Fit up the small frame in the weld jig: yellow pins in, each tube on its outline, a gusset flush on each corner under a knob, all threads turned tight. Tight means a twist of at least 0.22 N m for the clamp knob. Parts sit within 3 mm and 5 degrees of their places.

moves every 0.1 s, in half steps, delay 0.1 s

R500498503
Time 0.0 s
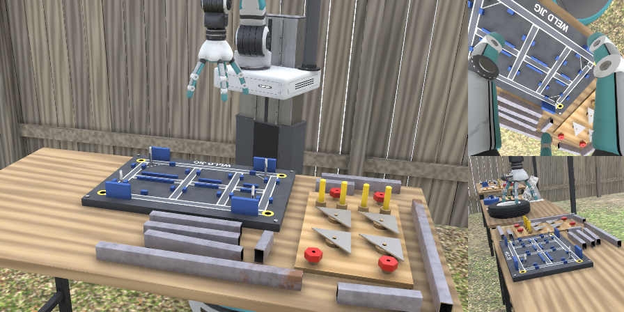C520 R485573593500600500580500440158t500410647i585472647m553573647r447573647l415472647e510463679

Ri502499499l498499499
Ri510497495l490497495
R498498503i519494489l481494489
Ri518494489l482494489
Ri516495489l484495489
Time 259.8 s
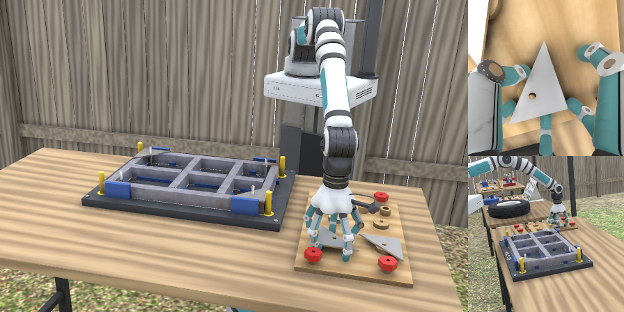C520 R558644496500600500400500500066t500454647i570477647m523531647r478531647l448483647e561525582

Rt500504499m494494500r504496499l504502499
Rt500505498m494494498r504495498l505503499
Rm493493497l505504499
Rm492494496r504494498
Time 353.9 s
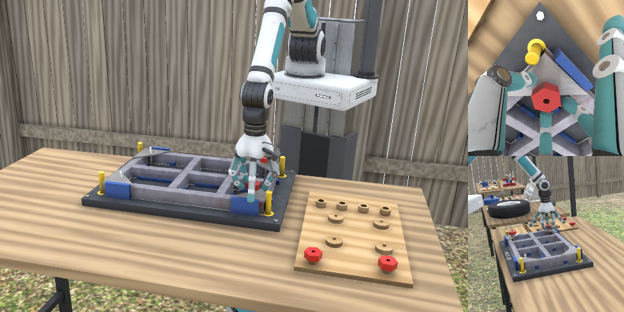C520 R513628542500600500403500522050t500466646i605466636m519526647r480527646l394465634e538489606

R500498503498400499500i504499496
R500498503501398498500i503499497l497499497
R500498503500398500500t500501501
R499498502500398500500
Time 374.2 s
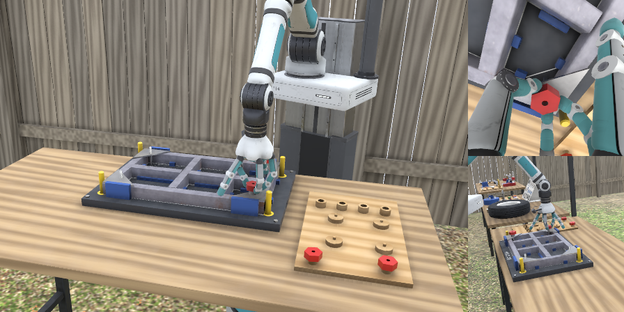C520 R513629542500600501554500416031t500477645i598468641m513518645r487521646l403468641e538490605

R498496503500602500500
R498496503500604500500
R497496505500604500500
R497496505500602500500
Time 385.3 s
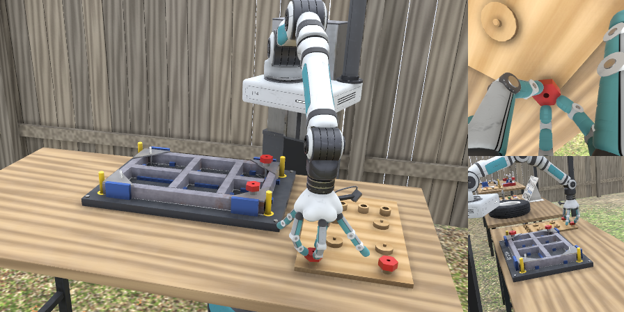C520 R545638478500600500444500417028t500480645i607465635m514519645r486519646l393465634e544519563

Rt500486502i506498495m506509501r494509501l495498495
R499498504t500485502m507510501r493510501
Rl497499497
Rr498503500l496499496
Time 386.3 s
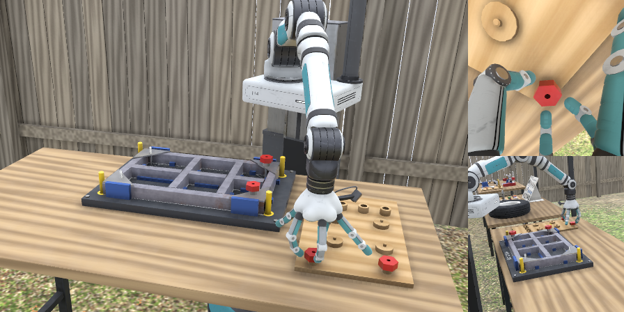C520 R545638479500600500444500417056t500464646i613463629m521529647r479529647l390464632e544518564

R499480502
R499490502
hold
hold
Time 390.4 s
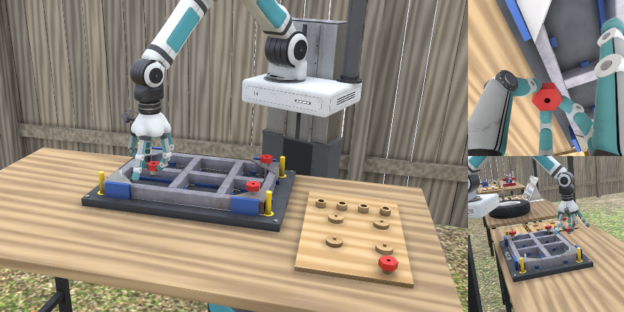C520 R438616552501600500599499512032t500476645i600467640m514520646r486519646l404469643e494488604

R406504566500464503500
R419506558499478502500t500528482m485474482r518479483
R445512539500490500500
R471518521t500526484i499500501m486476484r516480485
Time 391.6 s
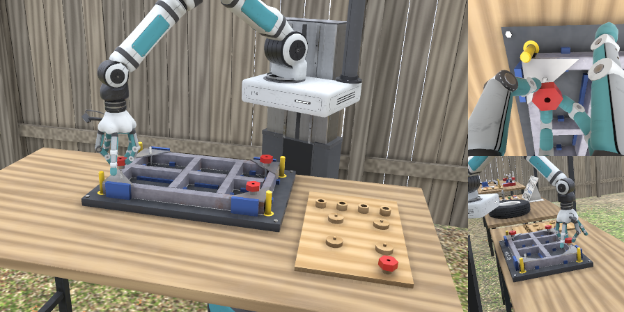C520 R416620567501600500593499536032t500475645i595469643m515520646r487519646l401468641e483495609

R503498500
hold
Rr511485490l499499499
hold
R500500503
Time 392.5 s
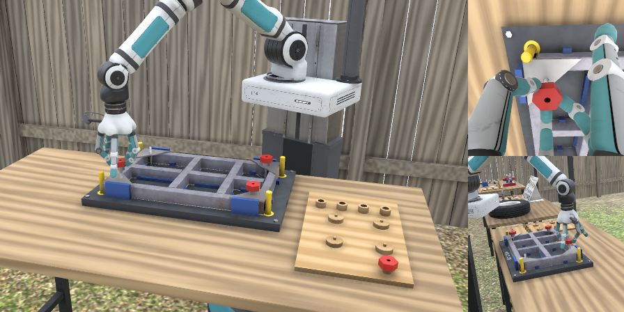C520 R416622566501600500593499536032t500475645i595469643m515520646r487519646l403468642e483496609

R502510501
R503510502
R500510503
R500508503
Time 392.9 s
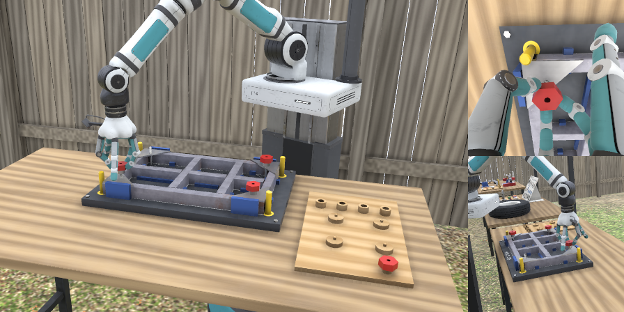C520 R416624566501600500593499536032t500475645i595469643m515520646r487519646l403468642e482497608

R502508501
R502508501
R502510501
hold
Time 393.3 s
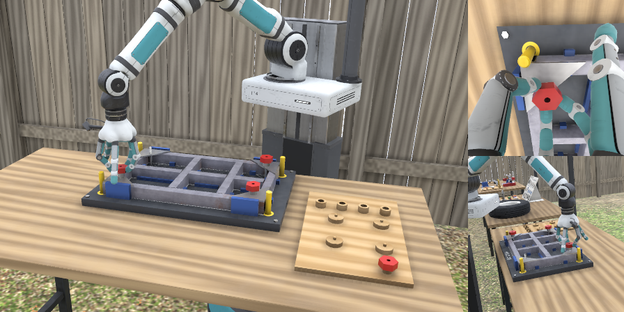C520 R416627566501600500593499536032t500475645i595469643m515520646r487519646l403468642e481498608

Rt500521488m488481488
Rt501523486m487480486r513484489
Rt501523487
Rt501527483m485477483r515481486
R500502503500516500500t501529481m483475482r516479484
R500502503500540500500
R500502503500568500500
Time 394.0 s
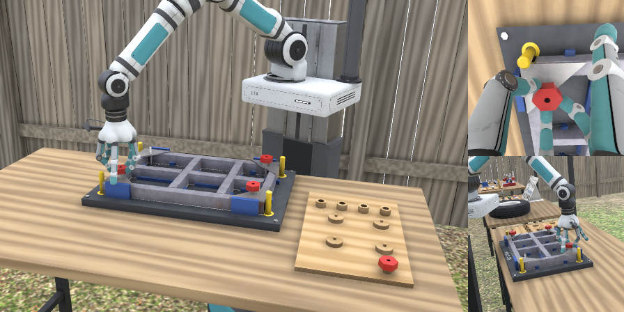C520 R416627566500600500596500527032t500476645i595469643m515520646r487519646l403468642e481498608

R500502503500592500500
R500502503500602500500
R499502504500606500500
R499502504500606500500
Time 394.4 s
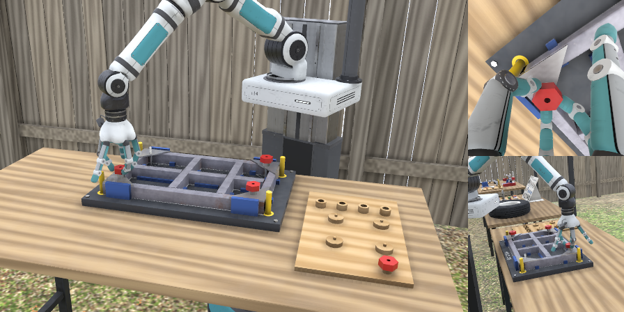C520 R415627566500600500592500461032t500476645i595469643m515520646r487519645l403468642e481498608

R500502503500606500500
R500502503500608500500
R501502506500608500500
R501502506500606500500
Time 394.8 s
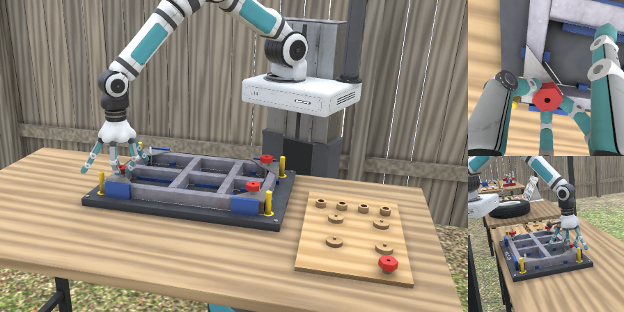C520 R415627566500600500535500406032t500476645i595469643m515520646r487519645l403468642e481498608

R502502504500606500500
R502502504500606500500
R502502504500606500500
R502502504500606500500
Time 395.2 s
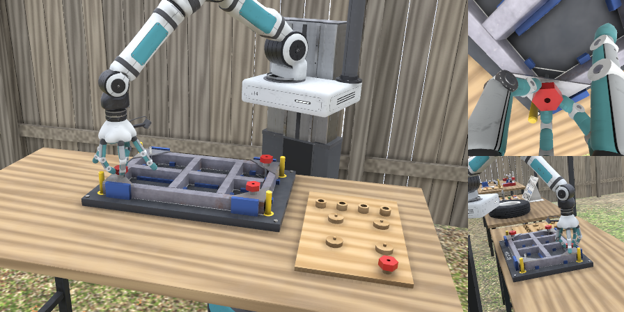C520 R415627567500600499458499409032t500476645i595469643m515520646r487519645l403468642e481498608

R502502504500606500500
R502502504500604500500t501528481r515479485
R503502502500602500500
R503502502500602500500
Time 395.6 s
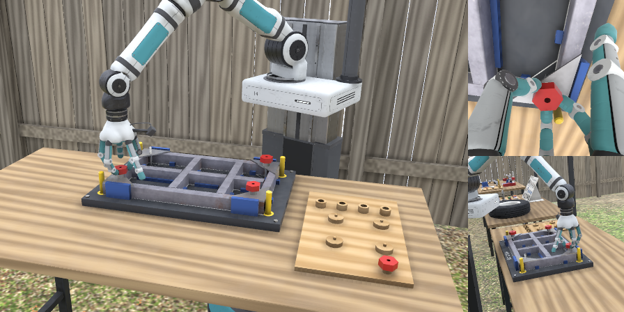C520 R416627567500600499406499466032t500476645i595469643m515519646r487519645l403468642e481498608

R503502502500602500500
R502502501500602500500
R502502501501602498500
R502502501501602498500
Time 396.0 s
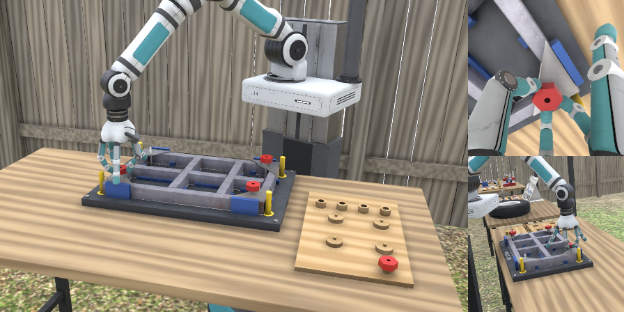C520 R416627567499600500409499541032t500476645i595469643m515519646r487519645l403468642e482498608

R502502501500602500500
R502502501500602500500
R500502503500602500500
R500502503500602500500
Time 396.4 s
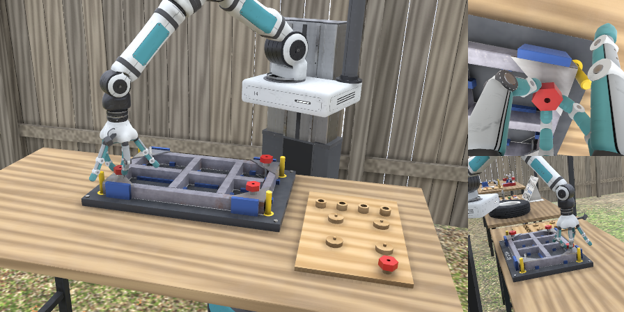C520 R416627566500600500463499593032t500476645i595469643m515519646r487519645l403468642e482498608

R502502501500604500500
R502502501500606500500
R500502503500606500500t501529482r514479486
R500502503500606500500
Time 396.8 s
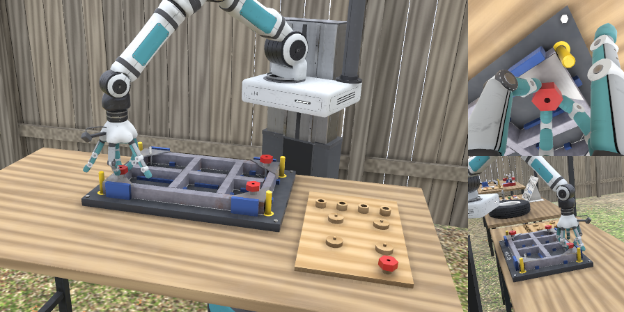C520 R416627566500600501539500592032t500476645i595469643m515519646r487519645l402468642e482498608

R500502503500578500500
R500502503500536500500
hold
hold
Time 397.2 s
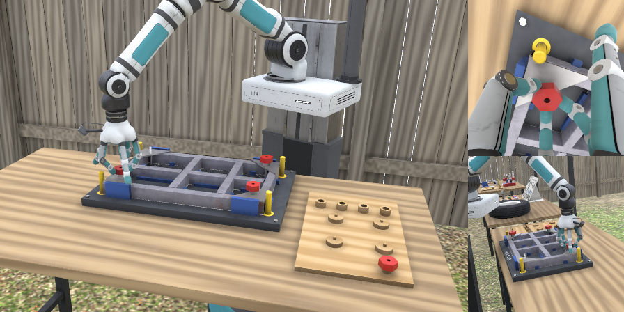C520 R416627566500600501576500565032t500476645i595469643m514520646r486518646l402468642e481498608

R502502504500496500500t501521488i503499498m488481488r511485491l499500499
R501502506497490500500t500506497i501500499m496494497r503495498
R501502506497478500500t500499500i501500500m501500500r500501500l499500500
R499502504500460500500m501500500
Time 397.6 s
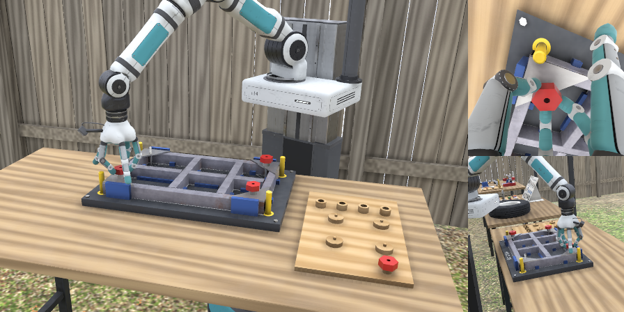C520 R416627566500600500570501572034t500474646i593470644m514520646r485518646l405469643e481498608

R500502503500434500500i502499499m502501500r501501500
R500500503500410500500t500500499r501501500
R500498503500400500500t500497500i503499498m503503500r498504500l497499498
R499498502500398500500t500493501i508498495m505504500r496508500l493497495
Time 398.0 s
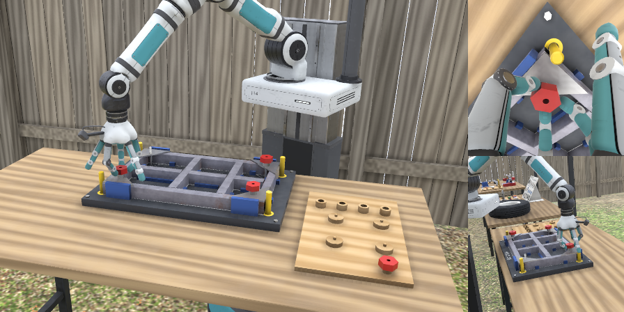C520 R416627567500600500525500597037t500473645i595469643m515523646r484520646l402468641e481498608

R500498500498398499500i512496491m504504500r496508499l490497493
R502498501498398499500t500497501i509497493r498505500l489497491
R502498504499398502500i511496491r499501501l492498493
R500498503499398502500i510497492m500500501l493498494
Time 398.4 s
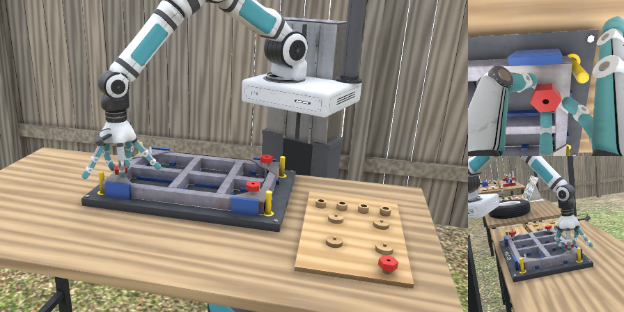C520 R416627566500600500449500586050t500467646i602467638m520526646r480528646l393466635e481498608

R502498501500398500500l494498494
R502498501500400500500i506498495l496499496
R502498501500400500500l497499497
R502498501500398500500
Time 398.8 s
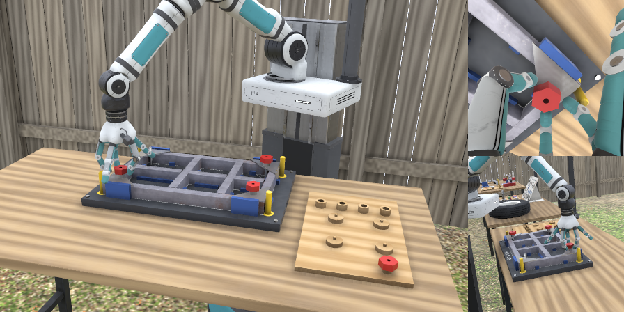C520 R416627566500600500404500527050t500467646i612464630m520526647r480527647l390465632e481498608

R502500501500398500500
R502500501500398500500i502499498
R500498503500398500500l497499497
R500498503500400500500
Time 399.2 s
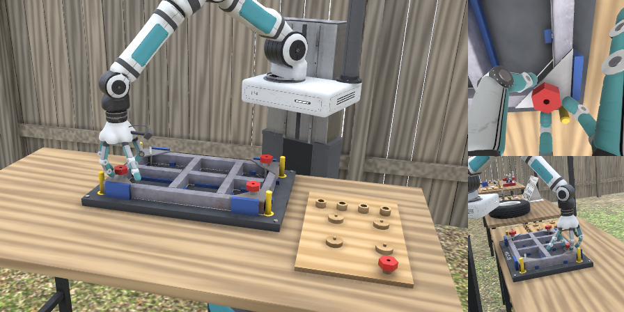C520 R416628566500600500413500451050t500467646i612464630m520526647r480527647l389464631e481498608

R502498501500400500500
R502498501500398500500
R502498501500398500500
R502498501500398500500
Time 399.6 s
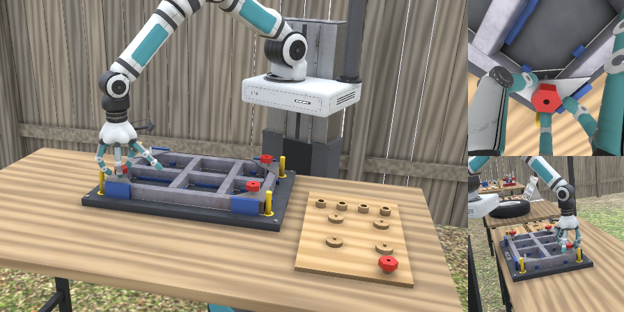C520 R416628566500600500481500402050t500467646i613463629m520526647r480527647l388464630e481498608

R502498501500398500500
R502498501500398500500
R500498503500400500500
R500498503500400500500
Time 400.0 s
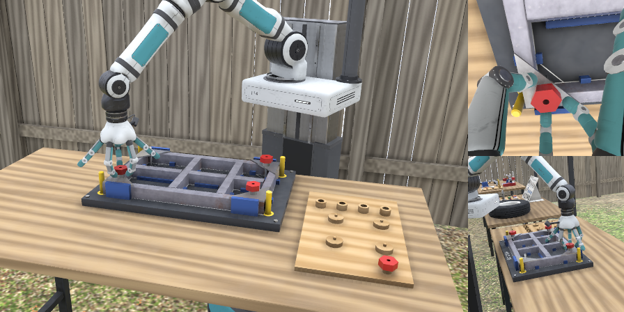C520 R416628566500600501547501412050t500467646i613463629m520526647r480527647l388464630e481498608

R502498501500398500500
R502498501500398500500
R502498501500398500500
R500498503498398499500
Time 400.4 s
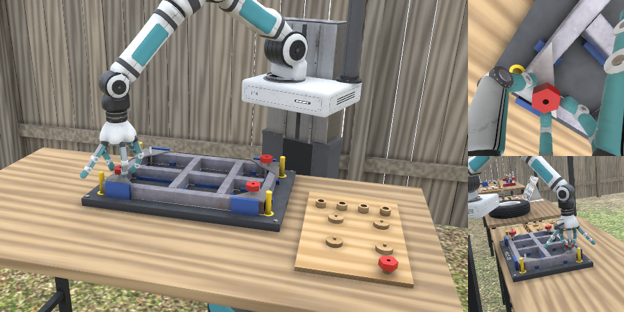C520 R416627566500600501598500480050t500467646i613463629m520526647r480527647l388464630e481498608

R500498503498400499500
R500498503499410502500
R502498501499446502500
R502498501500482500500
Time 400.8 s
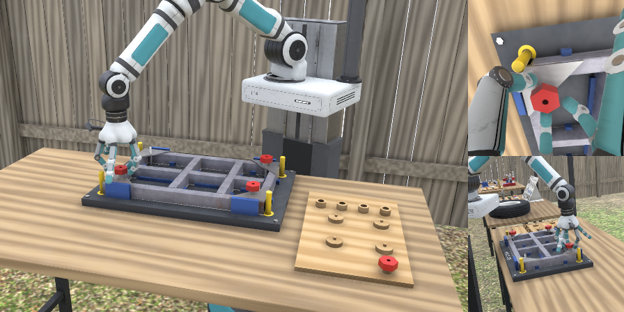C520 R416627567499600500592500538050t500467646i613463629m520526647r480527647l388464630e481498608

hold
hold
Rt500502500m498498500r502498500l499499499
R502498501500502500500t500505500m496495500r504495500
R502498501500504500500t500508500
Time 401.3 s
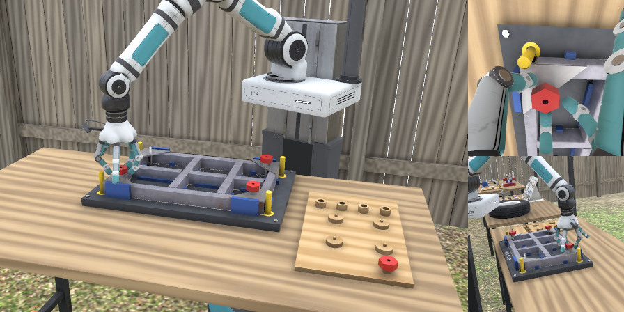C520 R416627567500600500591500541047t500469646i613463629m519525647r481526647l388464630e481498608

R502498501500508500500t500505500m496495499r504495499
R502498501500520500500t500505500m497495499r504495499
R502498501500536500500t500504498i499501501m497496498r503495498
R502498501499564502500t500513493i497501503m492490494r507488494l503501502
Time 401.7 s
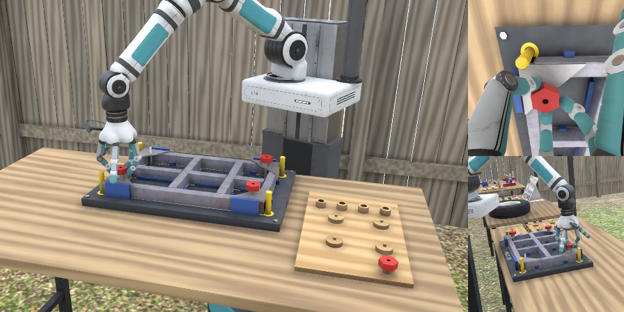C520 R416627566500600500595500530036t500475647i613463629m516520647r485522647l388463630e481498608

R499498502499588502500t500521487i494502505m487485489r511482489l506502505
R499498502500600500500t500523486i494502505m486483488r513480487l506502505
R499498502500602500500t500526483i494502505m484480486r515478485l506502505
R500496503500602500500t500528481i494502505m482479484r517476483l506502505
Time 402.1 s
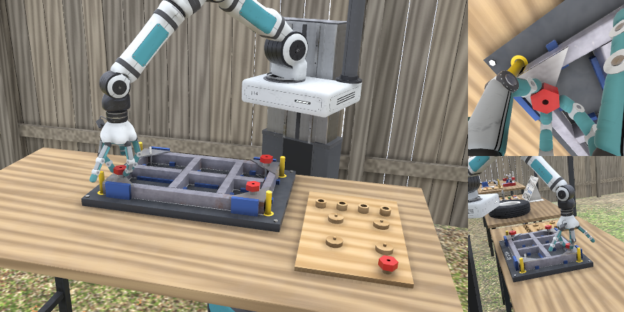C520 R416628566500600500593500464033t500477645i607465634m515519646r485521646l393465634e481498608

R500496503500602500500i494502505l506502505
R500496503500602500500i494502504l506502504
R500496503502602501500t500527482i495502503l505502504
R500496503502602501500
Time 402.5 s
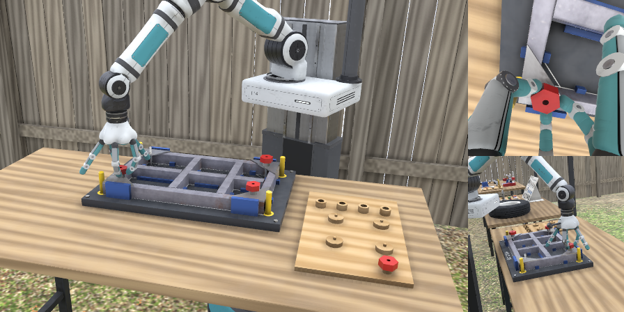C520 R416628566500600500542500409033t500477645i600467640m515519646r485521646l400467640e481498608

R500496503500602500500i495502503l503501502
R500496503500602500500i494502503l499500499
R500496503500602500500
R500496503500602500500i496501502m481480484l500500499
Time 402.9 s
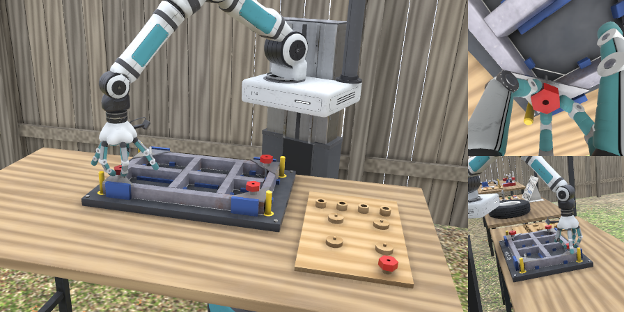C520 R416628566500600500466500406033t500477645i594470643m515519646r485521646l402468641e481498608

R500496503501604498500i496501502l503501502
R500496503501604498500l505501503
R500496503500602500500r518476483l505502503
R500496503500602500500l502501501
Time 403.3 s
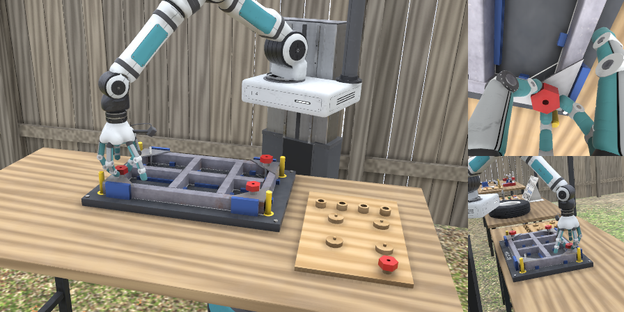C520 R416628566500600500409500458033t500477645i590471645m515519646r485521646l405469643e481498608

R500496503501602498500
R500496503501602498500m480480484l501500500
R502496504500602500500
R502496504500602500500l502501501
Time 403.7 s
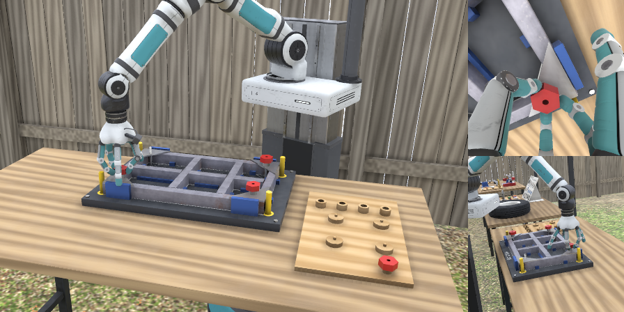C520 R416628566500600500406500533033t500477645i590471645m515519646r485521646l407470644e481499608

R502496504500602500500r518477482l503501501
R502496504500602500500
R502496504500602500500
R502496504500602500500
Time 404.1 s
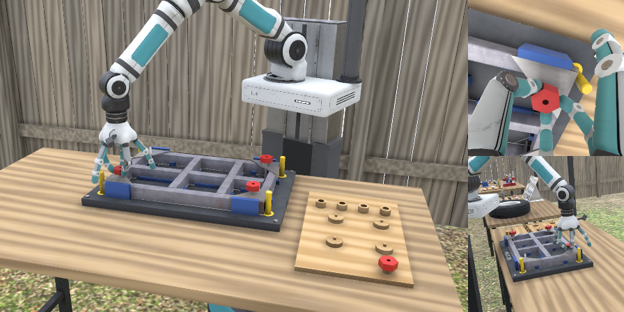C520 R416628566500600500456500590032t500477645i590471645m515519646r485521646l410471645e481498608

R502496504500602500500
R503496502498602499500
R503496502498602499500
R502496501500602500500m479481483
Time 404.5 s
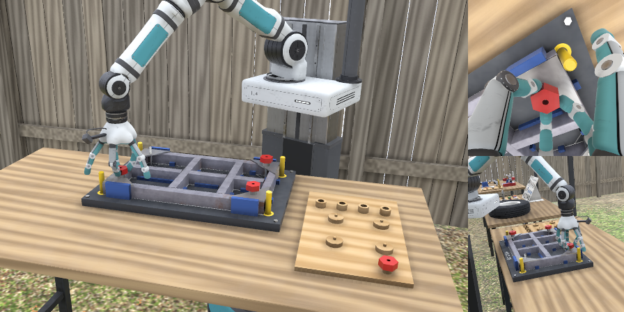C520 R416628566500600499532501595032t500477645i590471645m515519646r485521646l411471645e481498608

R502496501500592500500
R502496501500556500500
hold
hold
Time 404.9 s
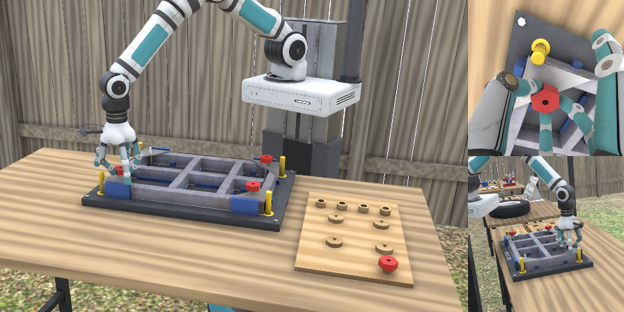C520 R416628566500600500576500565032t500477645i589471645m514519645r484521646l411471645e481499608

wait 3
R502494501
hold
hold
R502494501499496502500t500520489m486486490r515483489
R502494501499490502500t500506497m495496497r505495497
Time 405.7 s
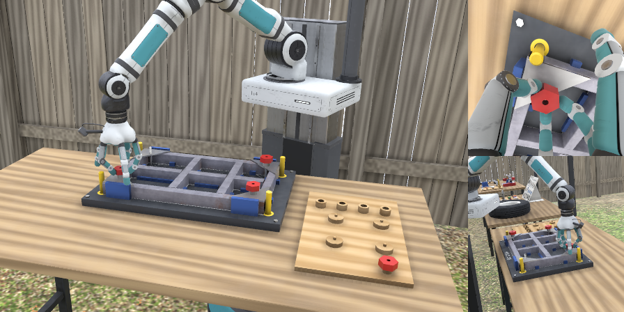C520 R416628566500600500576500566033t500477645i589471645m514519646r484521646l411471645e481498608

R502494501500478500500t500499500m501500500r501500500
R502494501500462500500r500501500
R502496501500434500500m500500499
R503498502500410500500t500500499m500500499r500500499
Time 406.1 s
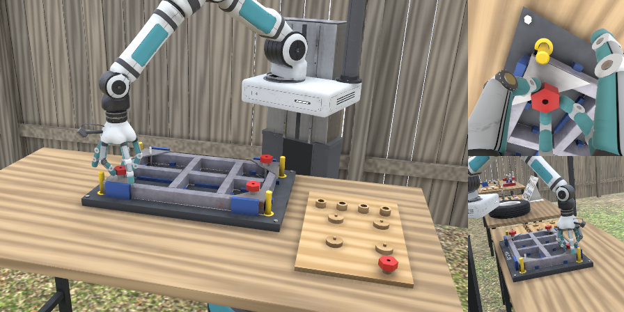C520 R416627566500600500551500586037t500475645i589471645m515520646r483523647l411471645e481498608

R503500502500400500500t500497499m502503500r498502499
R503500502500398500500t500494500i509497495m504505501r497504500l491497495
R503498502500398500500t500493501i515495491m503505501l484495491
R502498501500400500500t500494501i515495490l484495490
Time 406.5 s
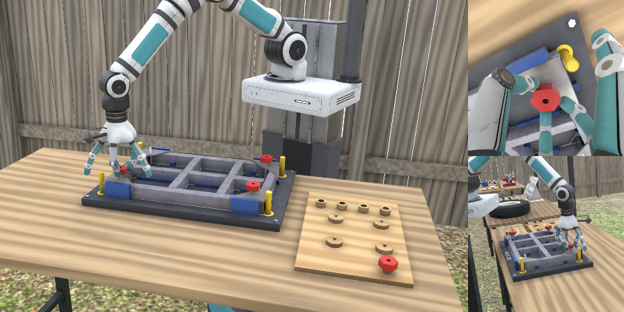C520 R416628566500600500486500599044t500470645i594470643m518524646r481525646l406470643e481498608

R499498502498400499500t500498501i513496491m501502500l486495490
R500498503498398499500i510497492r500501500l491497493
R500498503500398500500i507498494m501501500l494498495
R502498501500398500500i503499497
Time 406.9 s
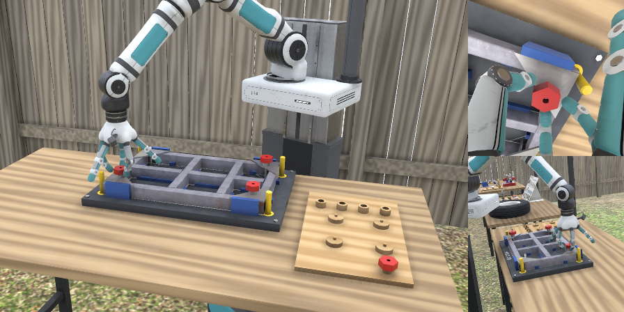C520 R416628567501600500421501561049t500467646i610464632m519526646r481526646l389464631e481498608

R502498501500398500500
R502498501500398500500i502499498l499500499
R502498501500400500500i504499496
R502498501500400500500
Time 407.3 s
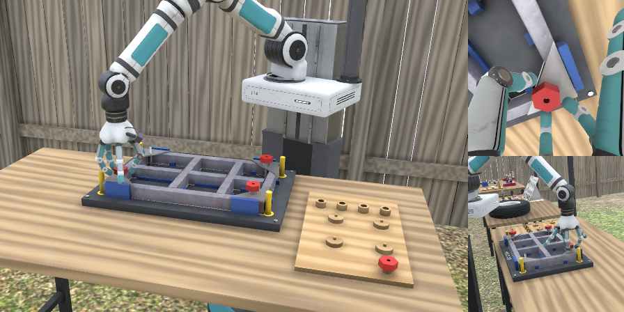C520 R416627566501600500401501488050t500467646i610464632m519527646r481527646l388464630e481499608

R502498501500398500500l498499498
R502498501500398500500
R500498503498400499500l498499498
R500498503498400499500
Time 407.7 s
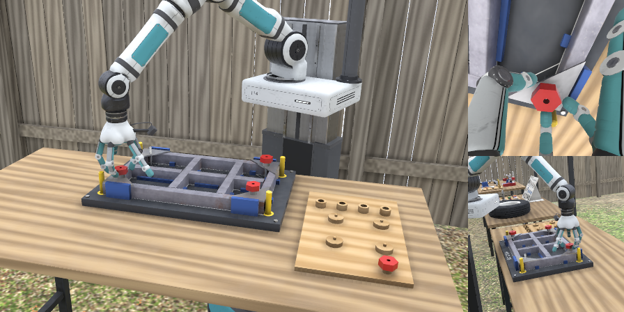C520 R416628566500600501437501422050t500467646i610465632m519527646r481527646l387463629e481498608

R500498503500398500500
R502498501500398500500
R502498501500398500500
R502498501499398502500
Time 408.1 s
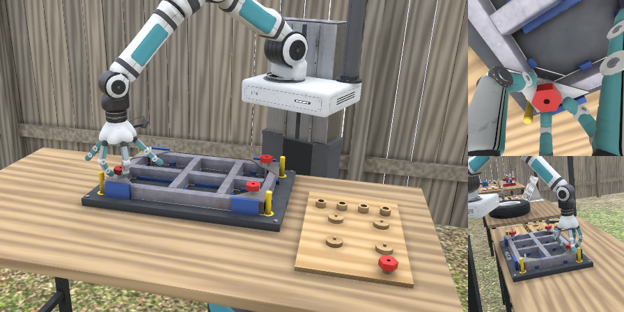C520 R416627567500600501509501400050t500467646i610465632m519527646r481527646l387463629e481499608

R502498501499400502500
R502498501500400500500
R502498501500398500500
R502498501500398500500
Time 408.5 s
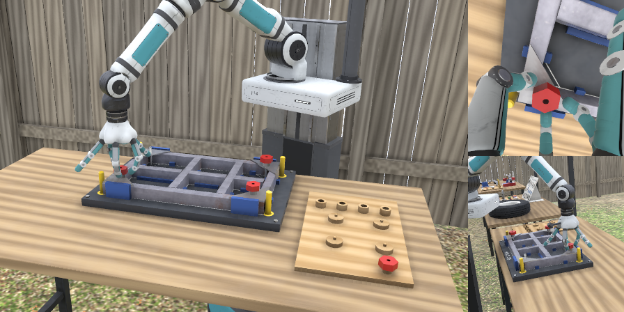C520 R416627566500600500576500435050t500467646i610465632m519527646r481527646l387463629e481498608

R500498503500400500500
R500498503500400500500
R500498503500398500500
R502498501500408500500
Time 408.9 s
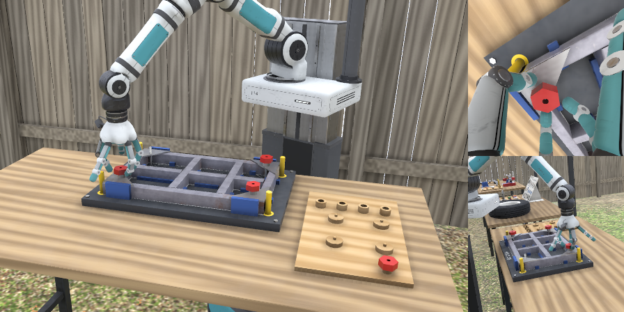C520 R416628567500600500599500517050t500467646i610465632m519527646r481527646l387463629e481498608

R502498501498446499500
R502498501498482499500
hold
hold
